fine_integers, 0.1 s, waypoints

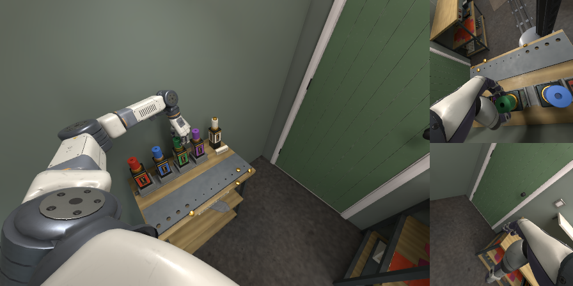R 428 -456 392, 0 0 -100, 100 0 0, 96, tips 15 -12 123, 21 106 124, 4 106 125, -13 107 122, -28 104 102. L 507 510 230, 0 37 -93, 0 93 37, 35, tips 15 -21 124, 24 -72 125, 6 -71 125, -10 -43 55, -22 -42 51. Base. Head 32 44. Camera 120 43 765, 61 38 -69, 53 -85 0
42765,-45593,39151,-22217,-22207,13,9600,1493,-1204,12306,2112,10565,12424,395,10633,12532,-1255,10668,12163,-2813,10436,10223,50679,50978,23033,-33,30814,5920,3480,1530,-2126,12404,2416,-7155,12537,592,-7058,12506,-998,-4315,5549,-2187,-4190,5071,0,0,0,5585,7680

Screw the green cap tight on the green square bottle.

42722,-45581,39172,-22218,-22208,3,9600,1492,-1200,12307,2113,10562,12425,393,10631,12533,-1256,10666,12164,-2814,10434,10224,50597,51001,23058,7730,28902,5650,2032,1812,-5023,11505,2242,-5627,12129,593,-5674,12002,-1011,-4343,5528,-2120,-4105,5133,1,11,-3,5578,7681
